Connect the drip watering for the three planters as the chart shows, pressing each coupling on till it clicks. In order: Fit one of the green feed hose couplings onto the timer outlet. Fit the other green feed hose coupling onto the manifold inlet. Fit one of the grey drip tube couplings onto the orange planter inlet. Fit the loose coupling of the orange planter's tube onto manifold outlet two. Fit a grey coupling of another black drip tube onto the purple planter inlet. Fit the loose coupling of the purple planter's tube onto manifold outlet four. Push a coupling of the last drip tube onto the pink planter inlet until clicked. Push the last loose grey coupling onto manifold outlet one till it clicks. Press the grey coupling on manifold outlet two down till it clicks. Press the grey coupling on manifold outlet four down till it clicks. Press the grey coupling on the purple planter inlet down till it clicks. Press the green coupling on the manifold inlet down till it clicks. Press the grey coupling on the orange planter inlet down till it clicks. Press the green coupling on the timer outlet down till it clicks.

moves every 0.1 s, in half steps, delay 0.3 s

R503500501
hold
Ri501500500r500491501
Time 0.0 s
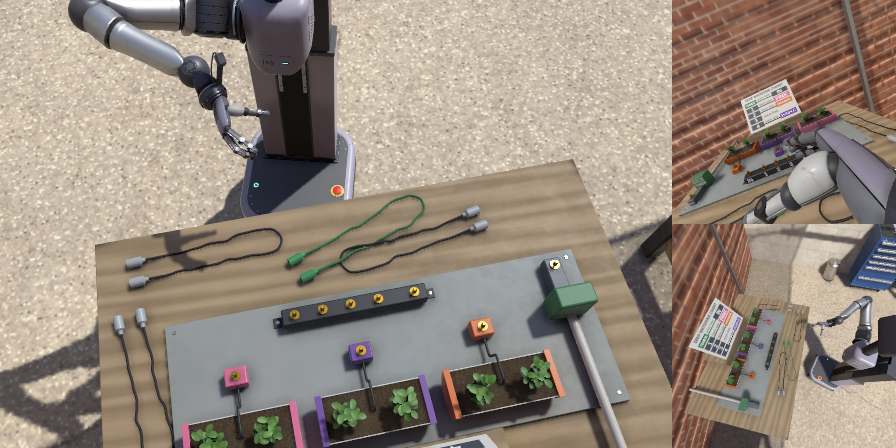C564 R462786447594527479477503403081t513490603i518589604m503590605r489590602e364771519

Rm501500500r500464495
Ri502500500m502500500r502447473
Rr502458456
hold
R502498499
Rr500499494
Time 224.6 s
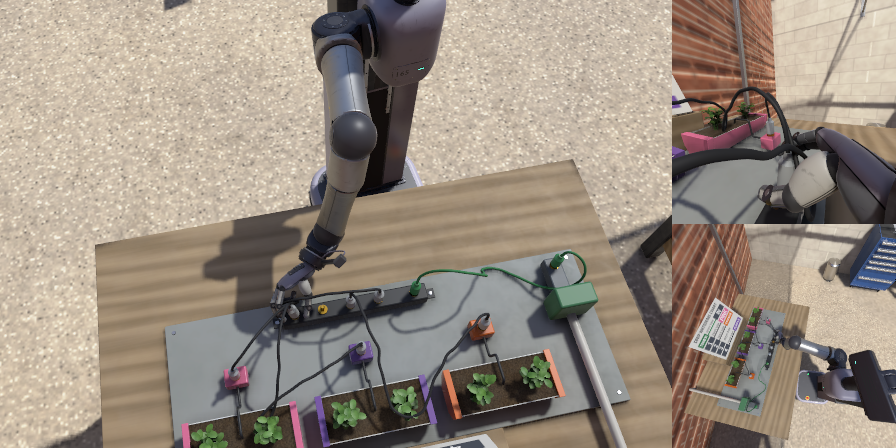C564 R480840363507556418404481479039t512514605i520565605m505565605r492533556e512751422

R495496521485500465500e468492499
R493498522484500463500e463494499
R496498519487500471500
R498498511
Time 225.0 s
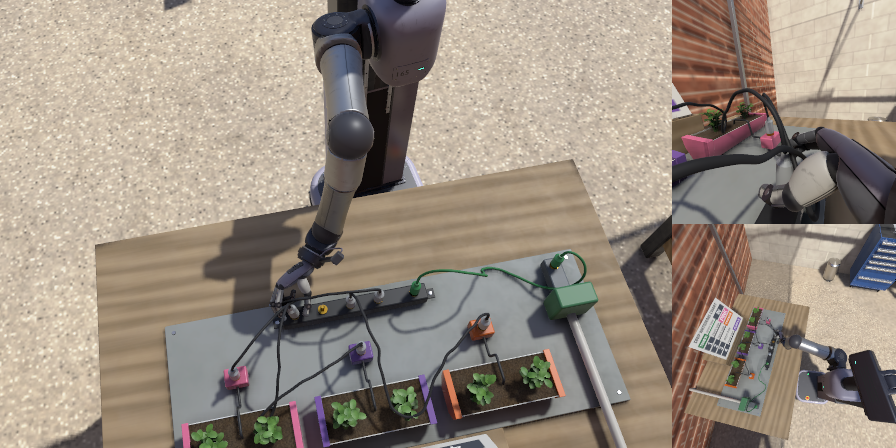C564 R480839364510553416403486480038t512514605i520565605m505565605r492533556e510751422

hold
hold
hold
hold
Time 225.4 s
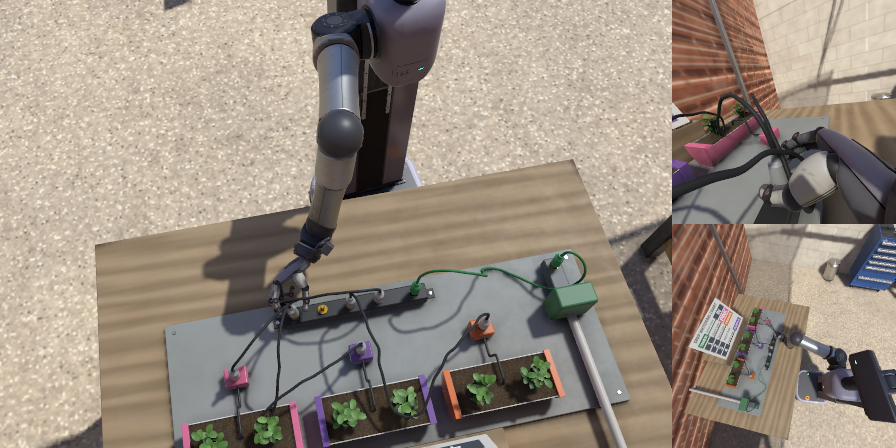C564 R479839366518545413402499480038t512514605i520565605m505565605r492533556e506750422

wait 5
R500496500505498502500
R500490500511496507500
R500484500519490512500
R498478501528486517500
R498476501533482520500
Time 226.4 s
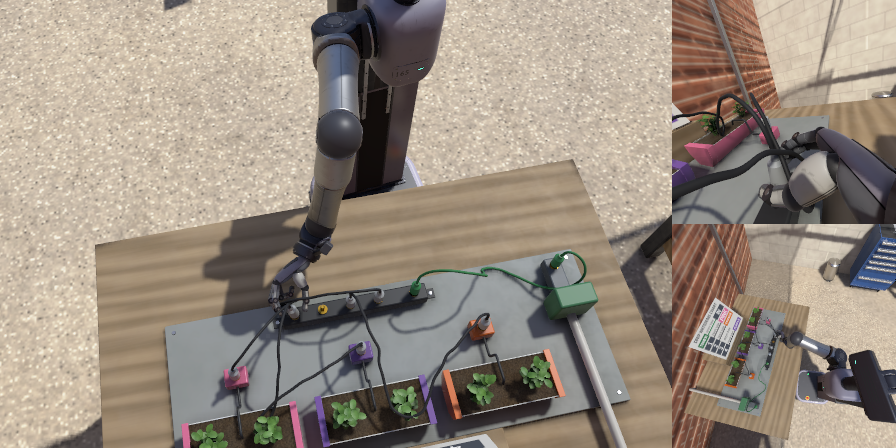C564 R479839366518546413402500480038t512514605i520565605m505565605r492533556e505750422

R498474501538482520500t500504500i500496500m500496500
R498476501538482522500t501512498i500494499m500495499r500500499
R500478500538482522500t500503500i500497500m500498500r500501500
R499482498538480522500t501513497i499493499m500494499r500500499
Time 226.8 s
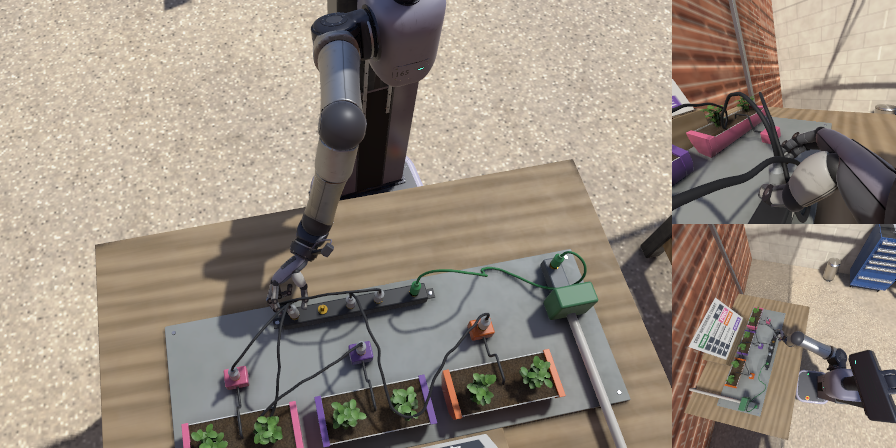C564 R479837366520559422404495472038t512514605i520565605m505564605r492533556e507745423

R499484498538480522500t500496501i500500501m500500501r500500501
R499486498538480522500
R499488498538482522500
R501488497538482522500i500501500
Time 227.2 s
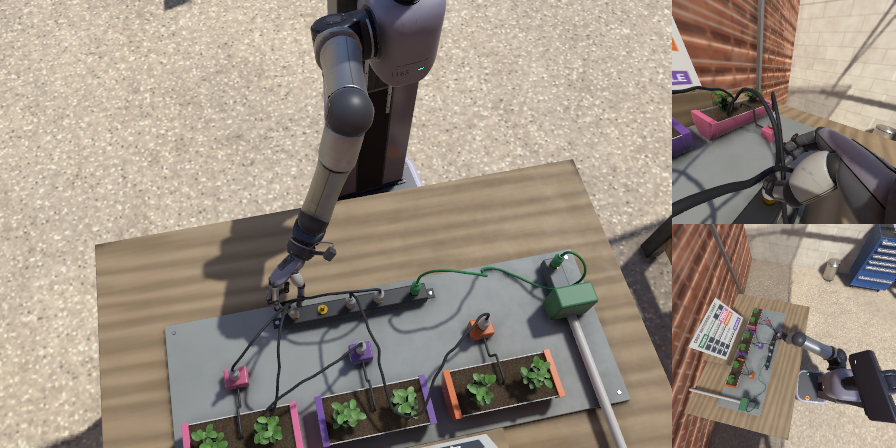C564 R478834366519575437408491462021t513525603i519558605m505559604r492534555e510738425

R502490499535484519500
R502490499527486515500
R502492499519490512500
hold
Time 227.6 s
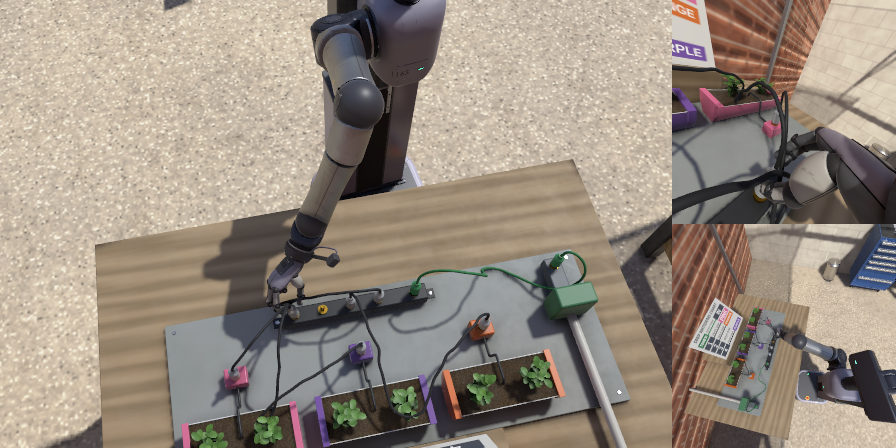C564 R478833366515588455413490451030t513518605i520560606m505560605r492534556e514735427

hold
R501498502
hold
hold
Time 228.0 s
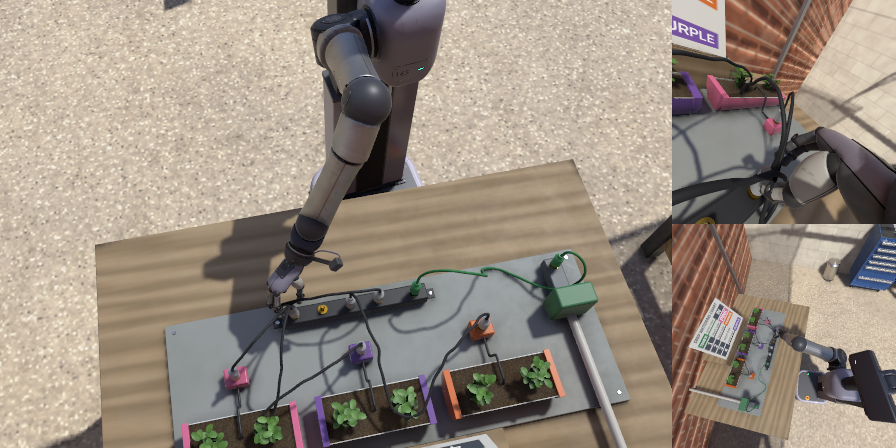C564 R478833366512593466417491445030t513518605i520560606m505560605r492534556e518734428

R504500499t500505499i500497499m500498499r500500499
R507502495t501513497i500493498m500494498r500500498
R509502495t500505500i500495500m500495500r500500499
Rt499502501
Rt499500501i500498501m500497501r500500501
Rt499502500i500495500m500496500
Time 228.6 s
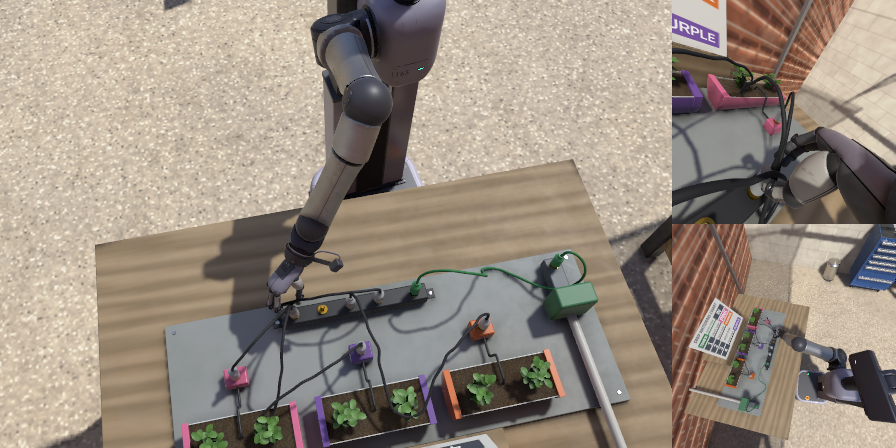C564 R478833366512593466417491445022t513523604i520557605m505558604r492534555e518734428

Rt500504500i500495500m500495500
Rt500504500i500494500m500495500
Rt500504500i500495500m500495500
Rt500505500i500494500m500495500
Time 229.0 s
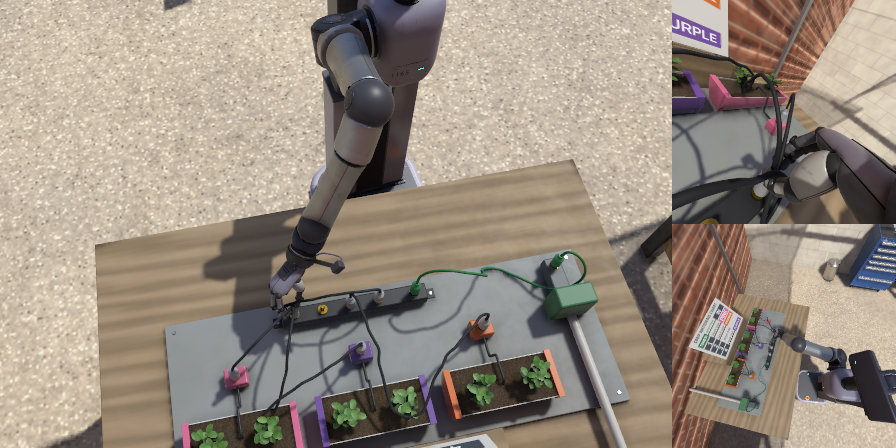C564 R479833365512593466417491445015t513525604i520553606m505553605r492534555e519735428

R501500502t500506500i500499500m500495500
Rt500502500i500499499m500495500
Rt501511497i499492498m500495498
R503502501502500499500i499491498r500500499
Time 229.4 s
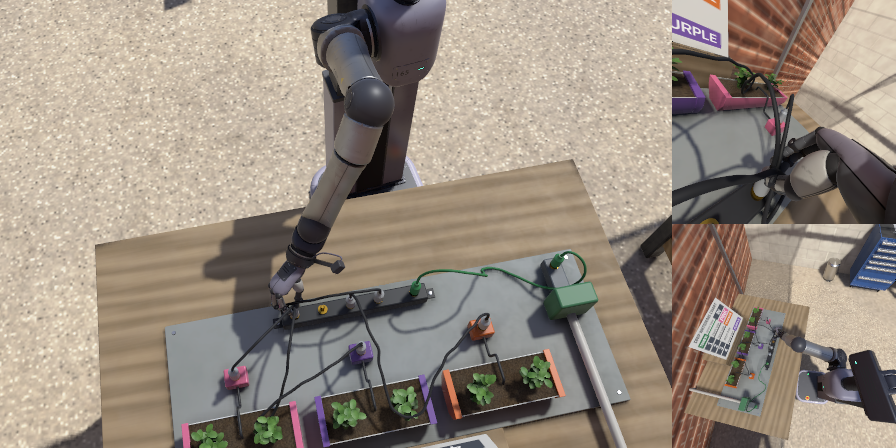C564 R479833365512593466417491445009t512527605i520549606m505548606r492534556e519735428

R505506502r500500498
R507510502t501511497
R507516502i498493498m499495498
R506522500r500500499
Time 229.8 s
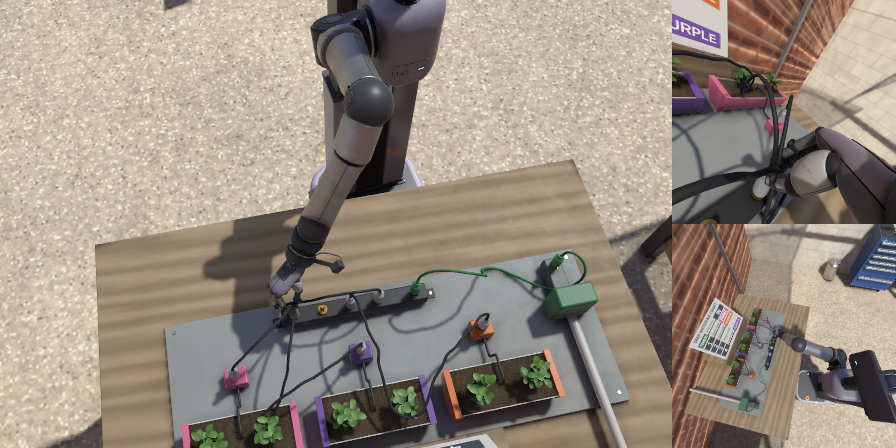C564 R479833365512593466417491445006t512528605i521547606m505546606r492534555e519735428

hold
hold
R503518501
hold
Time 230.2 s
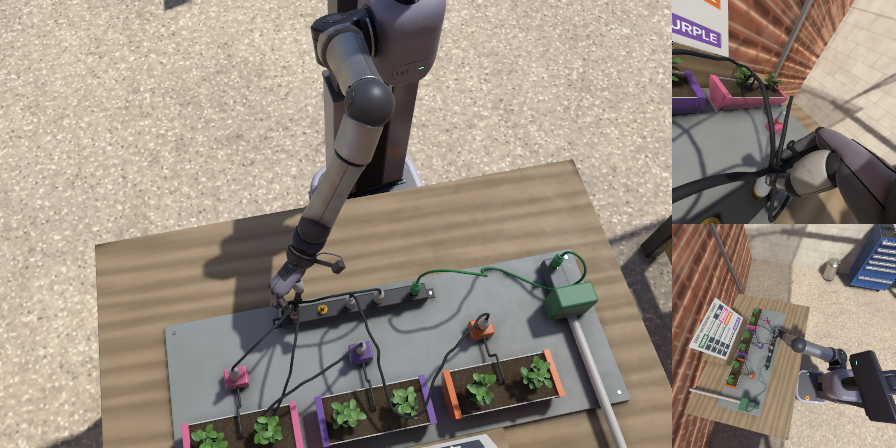C564 R479834365512593466417491445005t512529605i521546606m505546606r492534553e519736428

hold
hold
R501518502
R500518504
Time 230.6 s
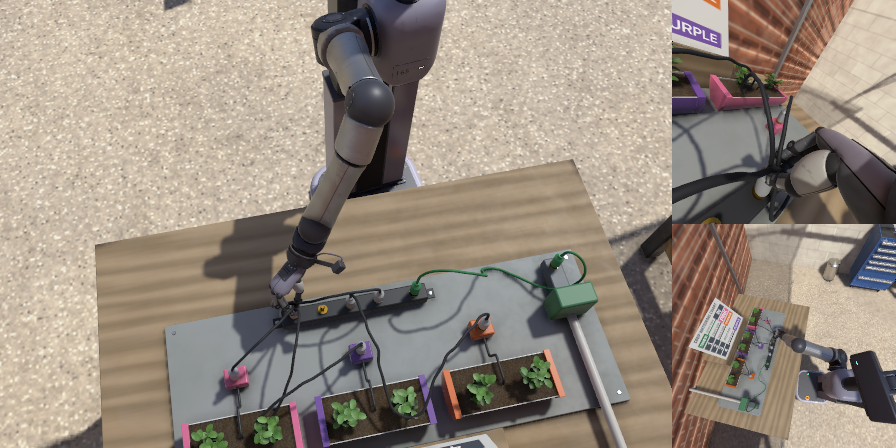C564 R479834365512593465417490445005t512529605i521546607m505547606r492534553e519736428

R499522503
R499524503
R501524502
hold
hold
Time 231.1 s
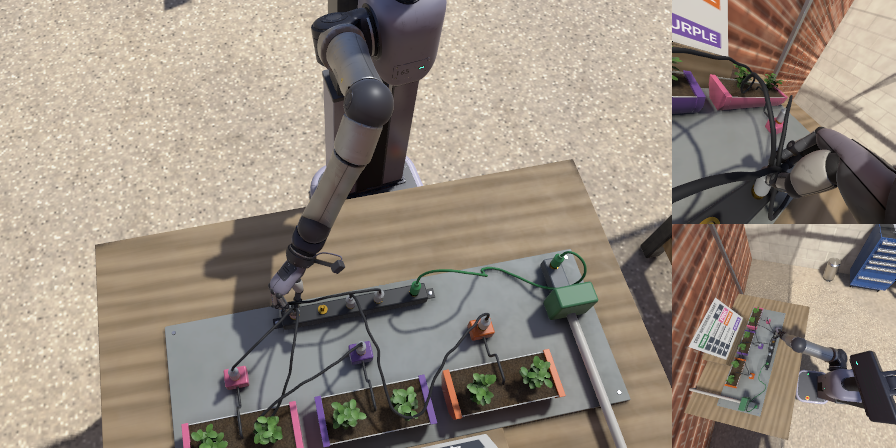C564 R479834365512593465417490445005t513529605i521546607m505547606r492534553e518736428

R501524502
R500526504
R500528504
R501530504
hold
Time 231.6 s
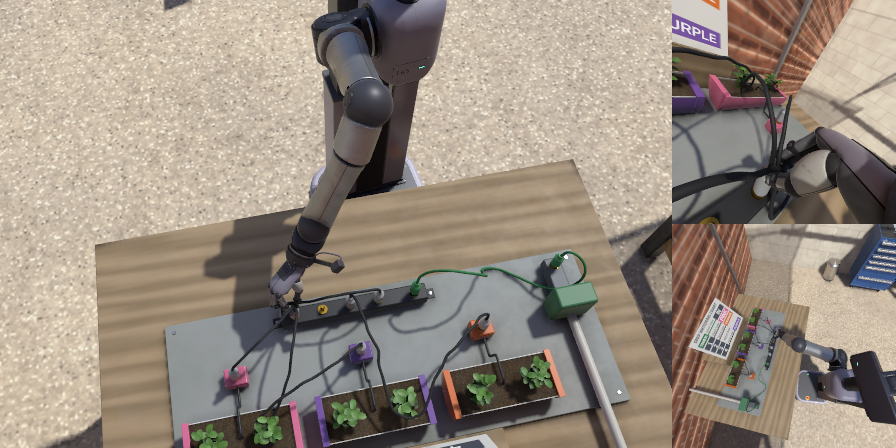C564 R479834365512593465417490445005t513529605i521547607m505547606r492534553e518736427

R502528499
hold
hold
hold
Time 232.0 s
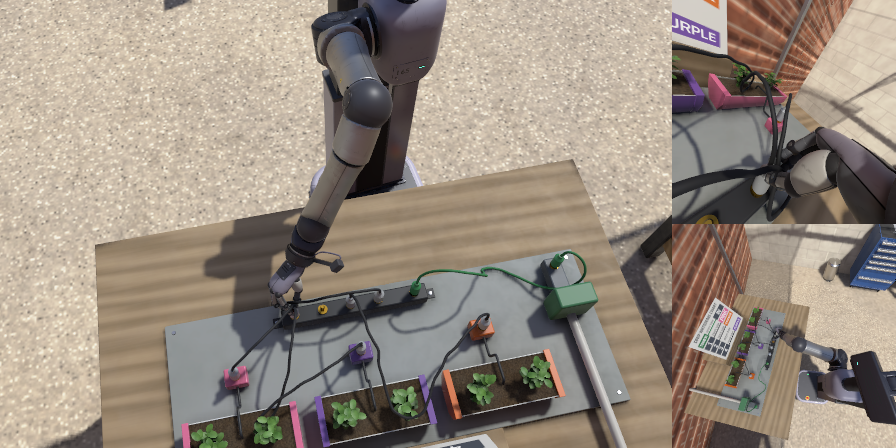C564 R478835366512593465417490445004t514530605i522548607m505546606r492534553e518736427

R502530499
R502532499
R502534499
R501536497
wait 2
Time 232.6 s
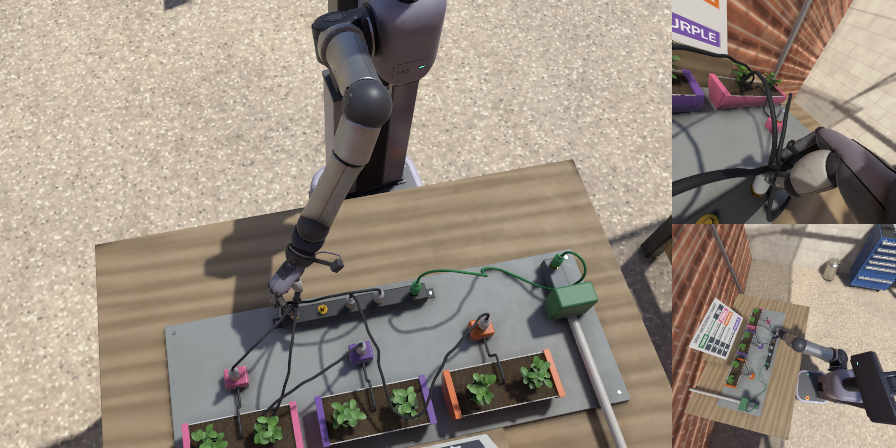C564 R478835366512593465417490445004t514530605i522549607m505545606r492534553e518737427

hold
hold
R503518497
R503508497
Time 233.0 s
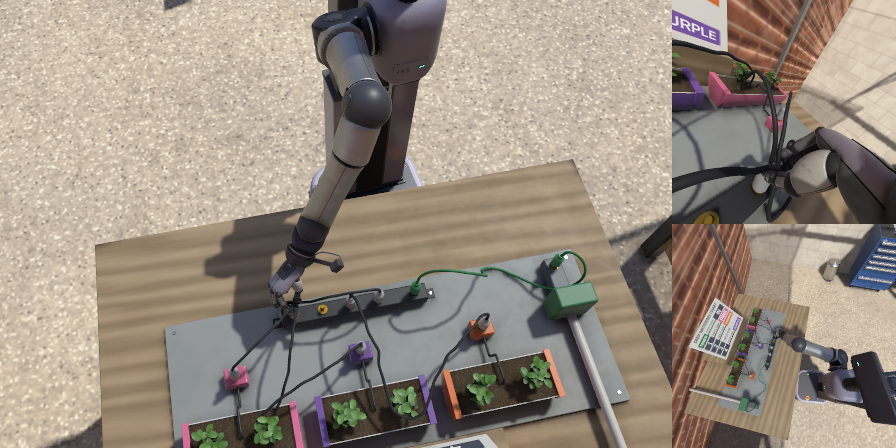C564 R478836366512593465417490445004t515530605i522549607m504545605r492534553e517737427

R502496499
R503488501
R503488501
hold
hold
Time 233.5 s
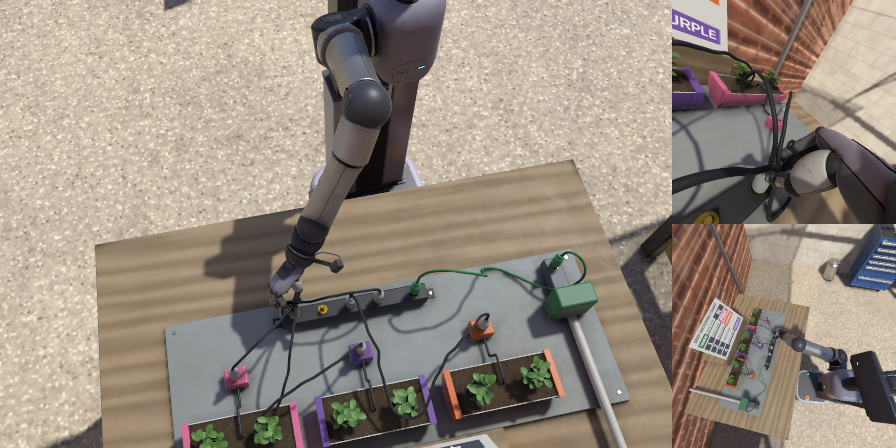C564 R478835366512593466417491445004t515530605i522549607m504545606r492534553e518736427

Ri497491497
hold
hold
hold
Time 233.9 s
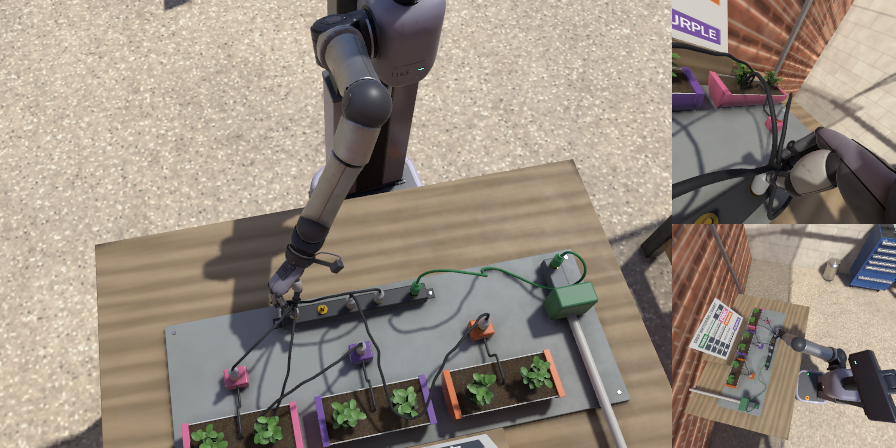C564 R478834366512594467417492445002t513531605i521547607m505544605r492534553e518735428

hold
hold
R503498503
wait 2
Rt500507498i499494498m501499499
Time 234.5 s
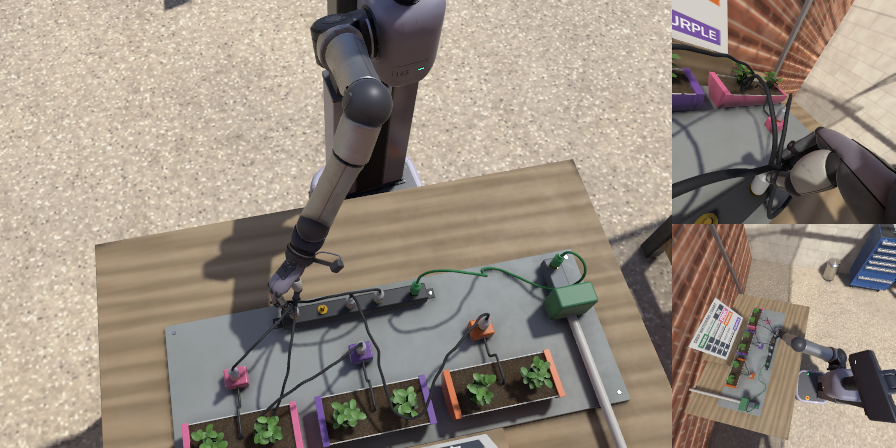C564 R478834366512594467417491445001t513531605i520546607m505544605r492534553e518735428

Rt500499499i500502499m501506500r500500501
Rt499490500i501511500m501514500r500500502
Rt499487500i500513499m500515500r500500502
Rt499486500i499513499
Rt500492500i499507499r500500501
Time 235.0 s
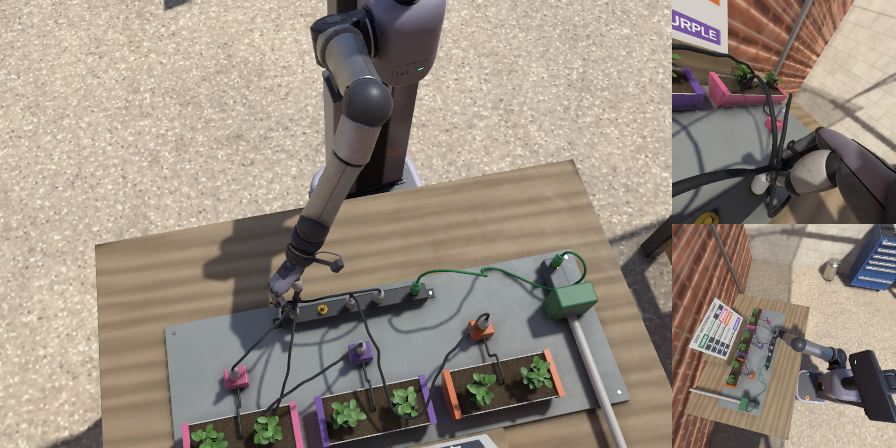C564 R479834366512594467417491445003t514531605i521547607m505546605r492534553e518735428

Rt500498500i499502500
hold
R498494507
R491488516500496500500
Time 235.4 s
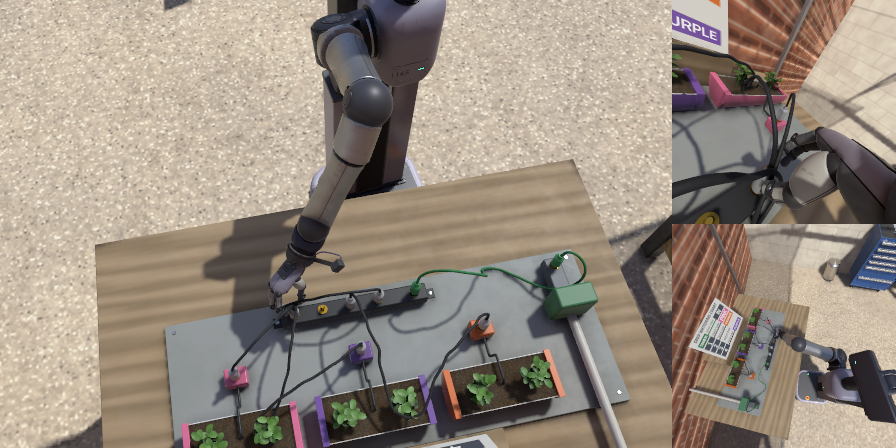C564 R479834366512594467417491445031t513517604i520561605m505560605r492534555e518735428

R481476529501494502500
R471464541501490502500
R466450534501486502500
R469432509500480500500
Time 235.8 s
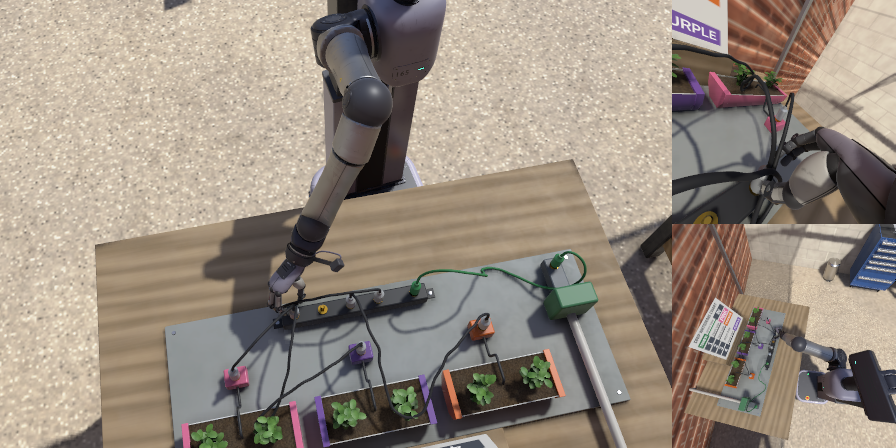C564 R478834367512594467417491445030t513518605i520561606m505560605r492534556e518734428

R484420474500474500500
R507412444501470502500
R541416427501464502500
R577424421501460504500
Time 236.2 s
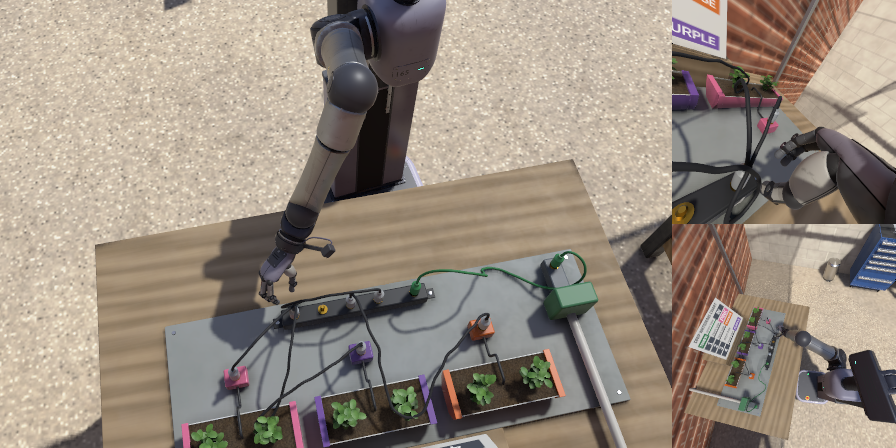C564 R474827371514594468421491440030t513518605i520561606m505560605r492534556e510726431

R606436423501456504500
R624442427501454504500
R631446429501452502500
R634448430501452502500
